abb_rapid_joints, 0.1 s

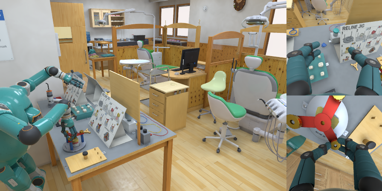R joints 73 70 -50 123 90 -97 105, 392 -222 97, 1 0 -100, 80 -61 1, 15, tips 0 -15 145, 12 16 146, -12 17 147. L joints 89 84 -45 138 -117 83 -13, 484 215 314, 82 -5 -57, -3 -100 5, 73, tips 0 46 145, 12 -45 147, -12 -44 147. Torso joints 466. Base. Camera 549 -1422 801, 26 90 -35, 96 -28 -1
T_ROB_R: MoveAbsJ [73.0,70.3,-50.2,123.1,89.6,-96.5,105.3], vmax, fine, tool0;
T_ROB_R: g_MoveTo 14.8;
T_ROB_R: Set_thumb [0.0,-15.5,145.0];
T_ROB_R: Set_index [11.5,15.8,146.1];
T_ROB_R: Set_middle [-11.5,17.1,146.6];
T_ROB_L: MoveAbsJ [88.9,84.4,-44.7,137.7,-116.9,82.9,-12.8], vmax, fine, tool0;
T_ROB_L: g_MoveTo 72.8;
T_ROB_L: Set_thumb [0.0,45.6,145.4];
T_ROB_L: Set_index [11.5,-44.5,146.7];
T_ROB_L: Set_middle [-11.5,-44.1,146.6];
Set_torso [465.9];
Set_base [0.0,0.0,0.0];

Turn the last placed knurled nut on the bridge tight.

T_ROB_R: MoveAbsJ [73.0,70.1,-50.1,122.8,89.6,-96.9,117.1], vmax, fine, tool0;
T_ROB_R: g_MoveTo 0.0;
T_ROB_R: Set_thumb [0.0,8.5,133.0];
T_ROB_R: Set_index [11.5,-1.6,139.0];
T_ROB_R: Set_middle [-11.5,-2.6,138.5];
T_ROB_L: g_MoveTo 73.7;
T_ROB_L: Set_thumb [0.0,46.4,145.4];
T_ROB_L: Set_index [11.5,-45.4,146.7];
T_ROB_L: Set_middle [-11.5,-44.4,146.6];
Set_base [-0.1,0.0,0.0];
